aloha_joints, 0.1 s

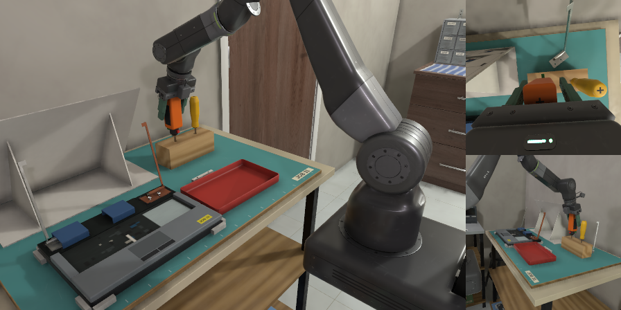R joints -8 44 71 -5 45 11, 715 17 976, 36 -1 -93, -1 -100 0, 66. Torso joints 449. Base. Camera -119 666 1325, 60 -67 -43, -75 -67 -1
[-0.145, 0.760, 1.237, -0.083, 0.778, 0.200, 0.60, 0.449, 0.000, 0.000, 0.000]

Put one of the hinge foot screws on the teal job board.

[-0.147, 0.743, 1.267, -0.085, 0.765, 0.204, 0.60, 0.449, 0.000, 0.000, 0.000]
